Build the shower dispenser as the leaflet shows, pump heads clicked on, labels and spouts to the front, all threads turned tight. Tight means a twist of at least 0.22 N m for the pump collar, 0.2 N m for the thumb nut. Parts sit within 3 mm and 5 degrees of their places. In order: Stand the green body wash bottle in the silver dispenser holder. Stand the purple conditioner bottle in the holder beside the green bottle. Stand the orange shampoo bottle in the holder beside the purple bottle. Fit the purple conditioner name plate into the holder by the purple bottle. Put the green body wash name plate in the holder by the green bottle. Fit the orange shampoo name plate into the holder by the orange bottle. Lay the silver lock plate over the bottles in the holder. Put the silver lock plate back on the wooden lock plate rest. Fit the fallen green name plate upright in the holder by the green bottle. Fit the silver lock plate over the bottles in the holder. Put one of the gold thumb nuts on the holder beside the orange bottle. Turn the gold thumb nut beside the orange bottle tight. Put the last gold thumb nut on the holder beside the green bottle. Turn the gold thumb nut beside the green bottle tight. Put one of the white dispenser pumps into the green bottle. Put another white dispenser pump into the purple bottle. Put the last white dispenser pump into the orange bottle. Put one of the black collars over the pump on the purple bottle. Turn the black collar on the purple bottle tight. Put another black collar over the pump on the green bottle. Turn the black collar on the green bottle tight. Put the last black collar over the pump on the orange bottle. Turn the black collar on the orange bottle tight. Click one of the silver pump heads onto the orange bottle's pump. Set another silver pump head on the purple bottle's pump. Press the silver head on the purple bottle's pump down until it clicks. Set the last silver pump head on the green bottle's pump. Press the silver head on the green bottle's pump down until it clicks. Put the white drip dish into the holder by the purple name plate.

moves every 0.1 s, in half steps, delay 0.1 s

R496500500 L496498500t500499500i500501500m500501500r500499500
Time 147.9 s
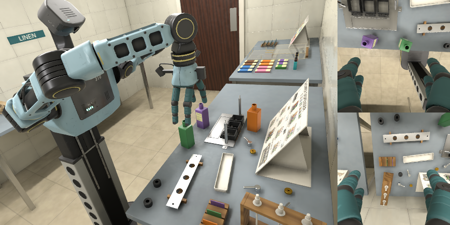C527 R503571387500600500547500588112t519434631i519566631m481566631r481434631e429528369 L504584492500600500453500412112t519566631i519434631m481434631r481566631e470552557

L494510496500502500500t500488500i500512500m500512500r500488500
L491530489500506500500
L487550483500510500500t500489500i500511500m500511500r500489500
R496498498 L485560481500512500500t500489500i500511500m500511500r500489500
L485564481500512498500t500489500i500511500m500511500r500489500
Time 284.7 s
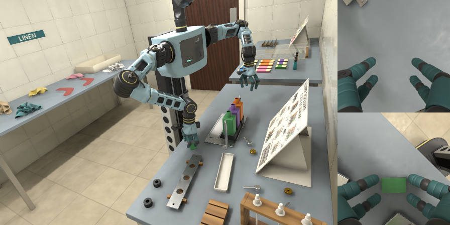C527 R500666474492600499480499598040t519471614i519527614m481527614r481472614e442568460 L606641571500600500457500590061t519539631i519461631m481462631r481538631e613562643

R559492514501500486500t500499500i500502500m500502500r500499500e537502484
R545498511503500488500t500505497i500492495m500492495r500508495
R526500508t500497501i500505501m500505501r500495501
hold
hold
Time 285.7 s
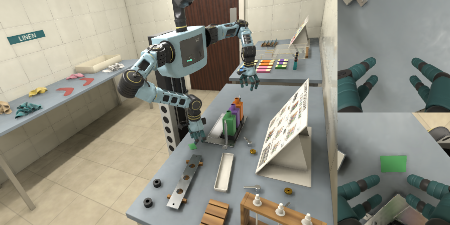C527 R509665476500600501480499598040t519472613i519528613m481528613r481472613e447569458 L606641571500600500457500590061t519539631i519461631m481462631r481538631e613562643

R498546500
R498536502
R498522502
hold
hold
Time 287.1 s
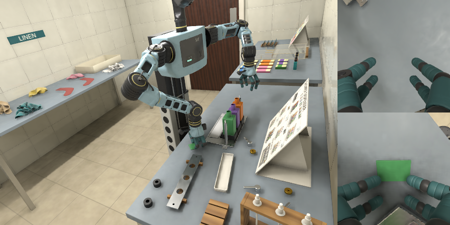C527 R509673476500600501480499598036t519474610i519526610m481524610r481476609e451572457 L606641571500600500457500590061t519539631i519461631m481462631r481538631e613562643

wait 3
R500496500
R500490502
R500482502
R498476502
R498472502
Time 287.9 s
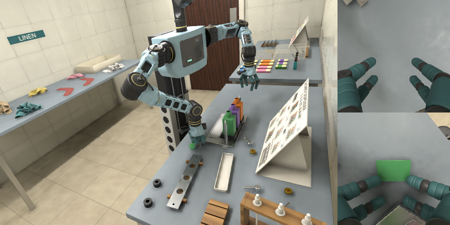C527 R509672476500600501480499598036t519474610i519526610m481522609r481478609e450571457 L606641570500600500457500590061t519539631i519461631m481462631r481538631e613562643

R498472500
R498478502
hold
hold
R500498500
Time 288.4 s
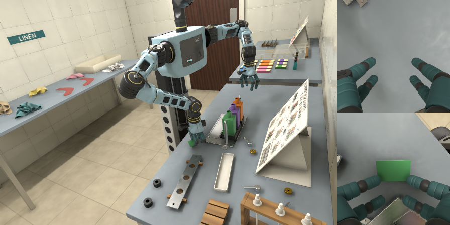C527 R509667476500600501480499598036t519474610i519526610m481522609r481478609e448570458 L606641571500600500457500590061t519539631i519461631m481462631r481538631e613562643

hold
hold
R500470502 L504502500503474508500t500499499i500501500
R500440502498498500500 L510506497509448519500t500499499
R506416502498494498500 L517506491516420527500t500499500
R518408505498484496500 L519502485520404533500
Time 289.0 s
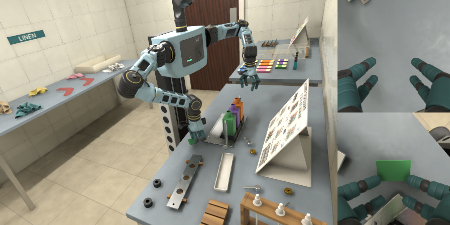C527 R509663476500600500480500598036t519474610i519526610m481522609r481478609e446568459 L606642570496600501447497585060t519538631i519462631m481462631r481538631e614562642

R544406509499466492500e502472496 L521496479526394536500
R567404512497448488500 L520488473528392538500
R587402518495432486500 L518480465532394538500t500501500
R597400522491424483500 L517472459534398540500
R605398525489416481500 L519460453536400540500
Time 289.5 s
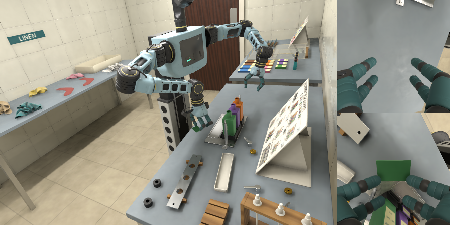C527 R519644478506600499457504590036t519474610i519526610m481522609r481478609e446563458 L610641566468595506410467527059t519538631i519462631m481462631r481538631e618562634

R606400529485412481500e576464477 L519452449538404540500e519494453
R608402533481410481500e581458479 L522440445540408541500
R610406537479406481500 L526432442541410543500
R610410541475404482500 L530422438543414543500
R609416547471400482500 L532414436543418545500
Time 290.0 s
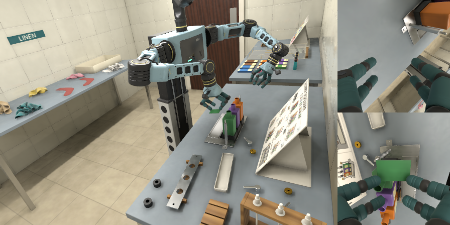C527 R541624483520598496414519548036t519474610i519526610m481522609r481478609e462556453 L614631556440580499428445457060t519538631i519462631m481462631r481539631e622561624

R609422551465398484500 L536402436543422547500
R605430555461398483500e600458510 L538394436543426547500
R598440558459400483500e593458516 L542386439543432549500
R592450560457402485500 L542382441541438547500
R586462564453404487500 L537394450536448540500
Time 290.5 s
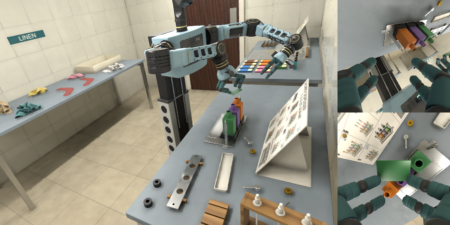C527 R564609493534594492408531475036t519474610i519526610m481522609r481478609e482548454 L621611542422560482482452414060t519538631i519462631m481462631r481539631e624560615

R580472563451406487500 L528412462526460532500
R574484565449408489500 L517442477517476521500
R568494566447410489500
R562504568444412490500e577480543
R558516568442414492500e577480549
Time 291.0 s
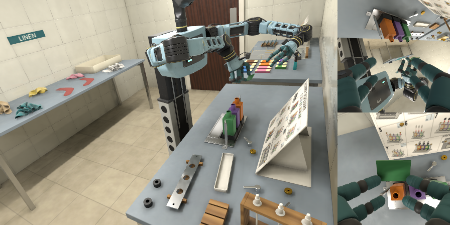C527 R581603506547587488447517417036t519474610i519526610m481522609r481478609e500542460 L627595534417547471515468407060t519538631i519462631m481462631r481539631e625558609

R552526569442418492500
R546534567442422494500
R536538560446432495500
R525536550454446495500 L492500499
R514526531470464496500 L480508495
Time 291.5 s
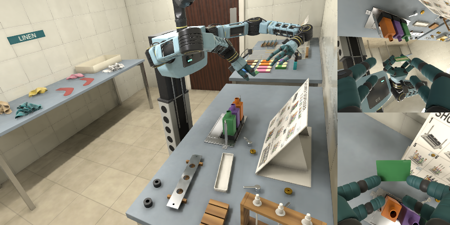C527 R592608519558580484501480402036t519474610i519526610m481522609r481478609e515539471 L628595534417547470515468407060t519538631i519462631m481462631r481539631e625558609

L465516490
L447526483e499502512
L437530480e501504510
L437532480e499504508
L445528482e500506504
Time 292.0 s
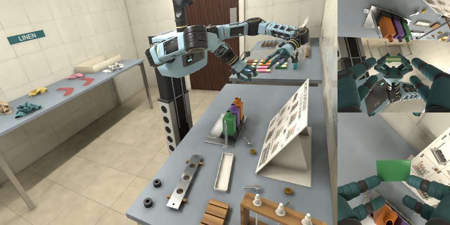C527 R594611523562577484516468407036t519474610i519526610m481522609r481478609e519539475 L621598532417547471515468406060t519538631i519462631m481462631r481539631e625558611

L461518487
hold
hold
hold
hold
